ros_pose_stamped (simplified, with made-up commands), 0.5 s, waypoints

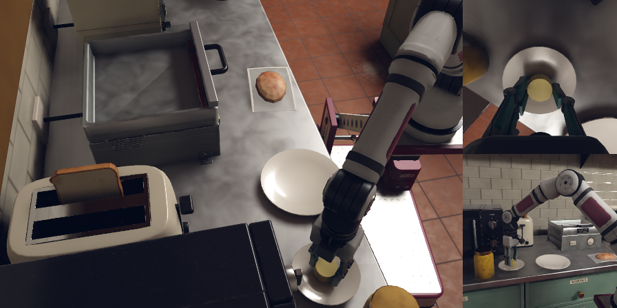R 678 -362 38, 1 1 -100, -59 -81 -1, 45. Camera 1100 -552 881, -65 0 -76, 0 100 -1
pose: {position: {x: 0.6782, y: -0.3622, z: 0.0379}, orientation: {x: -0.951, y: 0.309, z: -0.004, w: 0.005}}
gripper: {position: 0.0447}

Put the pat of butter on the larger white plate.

pose: {position: {x: 0.6177, y: -0.3687, z: 0.0694}, orientation: {x: -0.966, y: 0.258, z: -0.004, w: 0.005}}
gripper: {position: 0.0439}
